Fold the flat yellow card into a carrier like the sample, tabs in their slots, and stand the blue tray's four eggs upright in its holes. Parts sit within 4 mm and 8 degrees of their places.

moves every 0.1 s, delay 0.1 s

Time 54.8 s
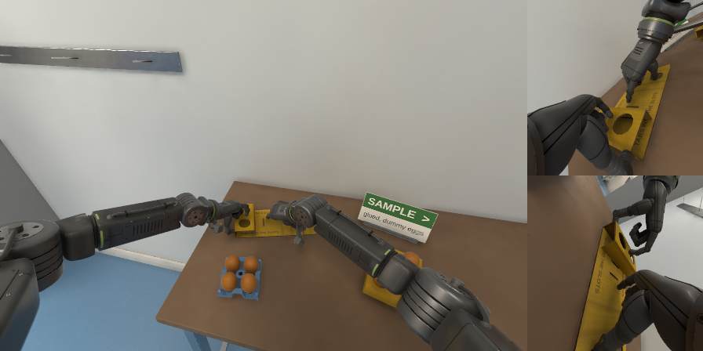C535 R514637381515589543410495543061t509489602i513588604m505537562r491533555l482533550e570592294 L481632375528595510444525421039t513495596i513425597m505463562r492466555l482467550e408571302

L500506502
Rt508506501
Lt501500500
hold
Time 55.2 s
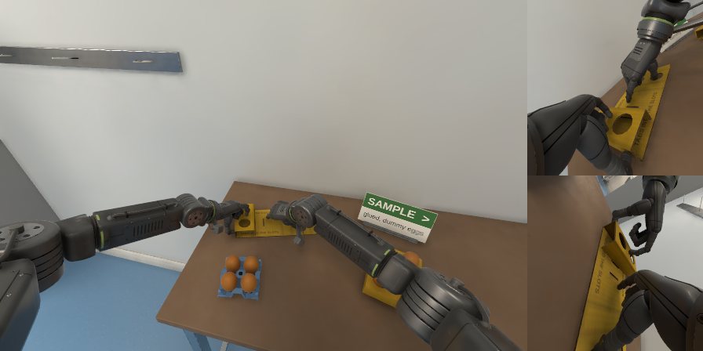C535 R514637382515589543410495543061t509489602i513588604m505537562r491533555l482533550e570592294 L481632375529595510444525421039t512496596i512425596m505463562r492466555l482467550e408572302

Rt508506502 Li500502501
Rt508505501i508487504 Lt500500499
hold
hold
Rt508505501
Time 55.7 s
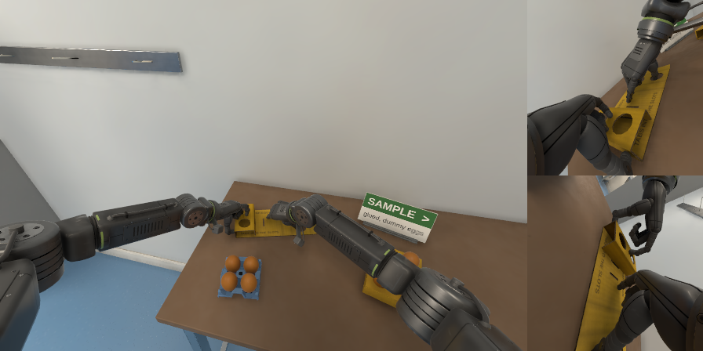C535 R514637382515589543410495543061t508488602i513588604m505537562r491533555l482533550e570592294 L481632375529595510444526421039t512496596i513425596m505463562r492466555l482467550e408572302

Lt501499500
hold
Li500502501
Li500503501
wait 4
Rt509506502
hold
Lt501500501i500503502
hold
hold
Lt501499500i500503501
hold
hold
Rt510506502
hold
Ri509487503
Li500503500
Lt501499499
hold
